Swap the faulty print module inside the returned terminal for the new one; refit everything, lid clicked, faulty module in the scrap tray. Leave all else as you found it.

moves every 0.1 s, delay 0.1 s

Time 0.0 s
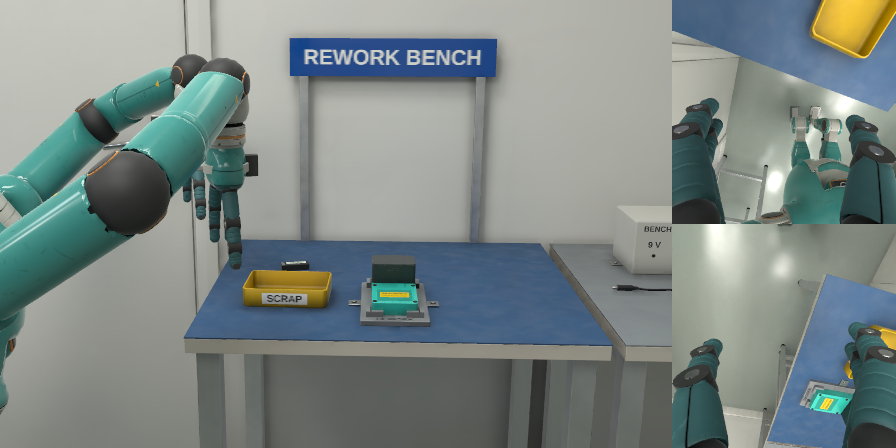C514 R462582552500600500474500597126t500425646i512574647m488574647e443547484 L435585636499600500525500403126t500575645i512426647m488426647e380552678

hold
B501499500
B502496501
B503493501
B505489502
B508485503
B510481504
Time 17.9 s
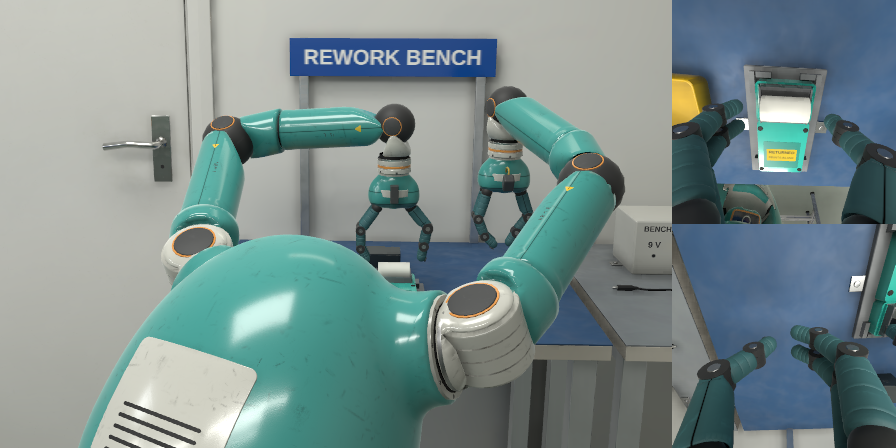C514 R575597620500600500400500503014t500484645i512515647m488515647e591558550 L526606623500600500600500496080t500549645i512452647m488452647e452556630

L500515501t500495500i500512500m500512500
L500508500t500496500i500505500m500505500
Lt500499500i500500499m500500499
R500500500 Lt500493499i500504499m500504499
Lt500486498i500509498m500509498
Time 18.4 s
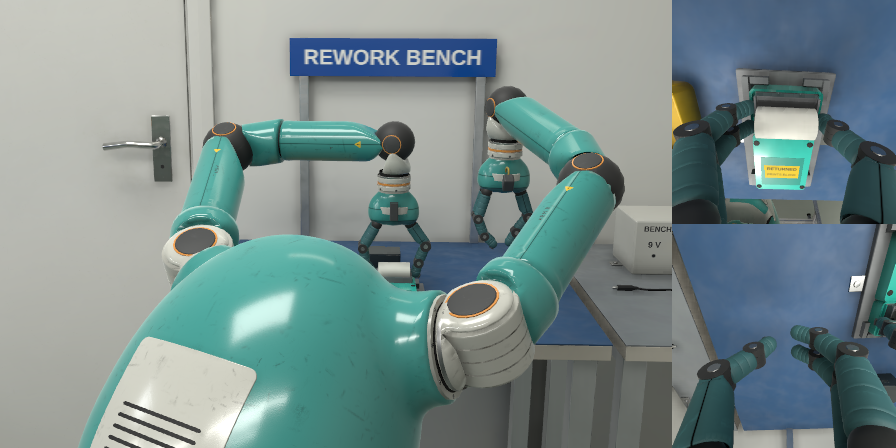C514 R575597620500600500400500503014t500484645i512515647m488515647e591558550 L526613623500600500600500496062t500542645i512463646m488463646e452558632

Lt500483497i500513498m500513498
hold
Lt500483497i500515498m500515498
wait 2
L501498500
L501496500
L500491500
L500488500
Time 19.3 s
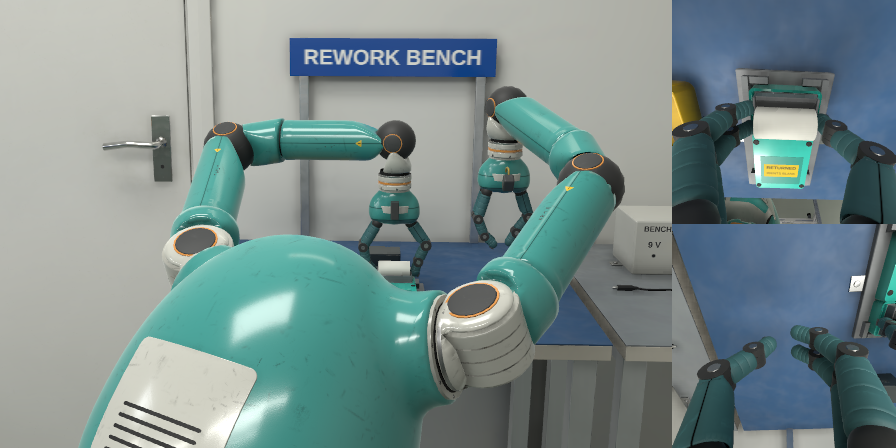C514 R575597620500600500400500503014t500484645i512515647m488515647e591558550 L526612623500600500600500496059t500539645i512464646m488464646e452558631

L500492500
hold
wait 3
L499499499
hold
hold
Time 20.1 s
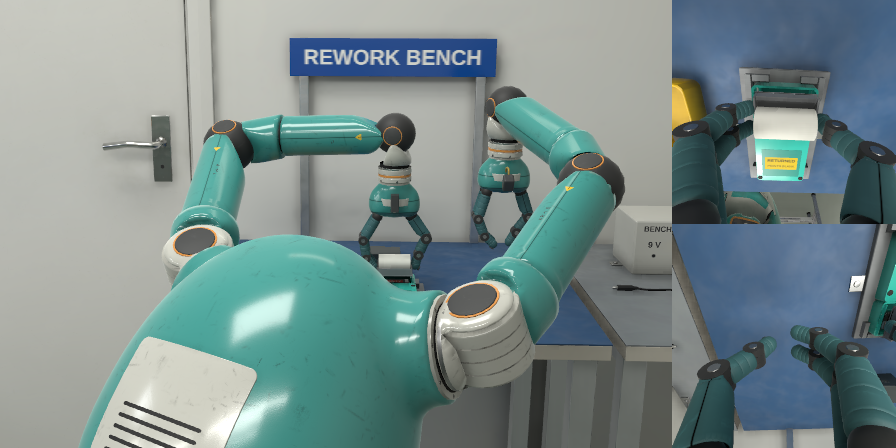C514 R575597620500600500400500503014t500484645i512515647m488515647e591558550 L526609623500600500600500496059t500539645i512464646m488464646e452557631

hold
L501496520
L502493541e501500500
L502498549
L503506546
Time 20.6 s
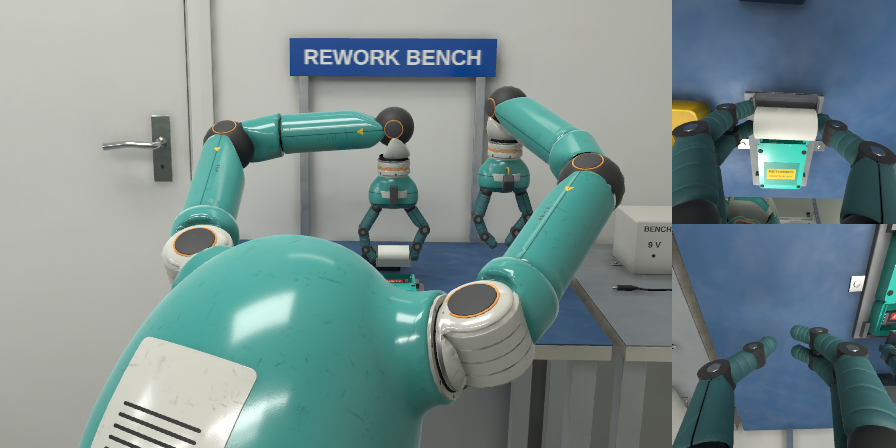C514 R575597620500600500400500503014t500484645i512515647m488515647e591558550 L526607634500600499600500496059t500539645i512464646m488464646e452557631

L502523532
L501536516
L500531506
L500517502
L500506500
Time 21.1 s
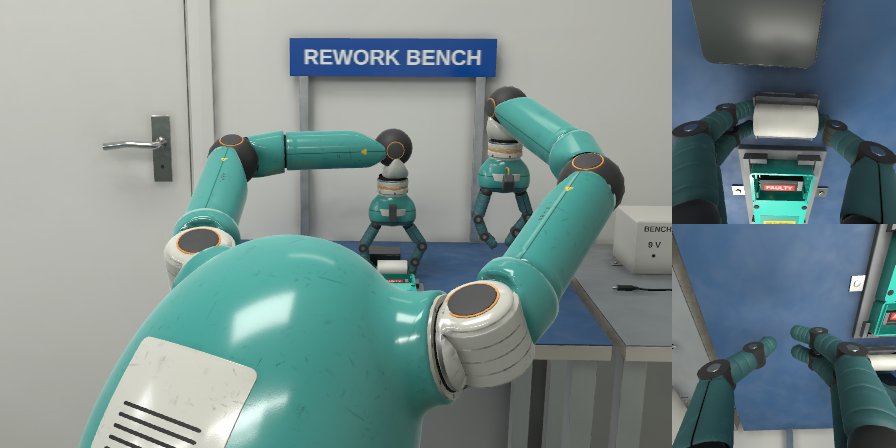C514 R575597620500600500400500503014t500484645i512515647m488515647e591558550 L527620646500600499600500496059t500539645i512464646m488464646e453564634

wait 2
Lt500487498i500511499m500510499
L500501499t500496500i500504500m500504500
L500500500t500501500i500499500m500499500
L500499500t500502500i500498500m500498500
L500491499t500503500i500497500m500497500
L500483499t500504500i500496500m500496500
L500479499t500505500i500493500m500493500
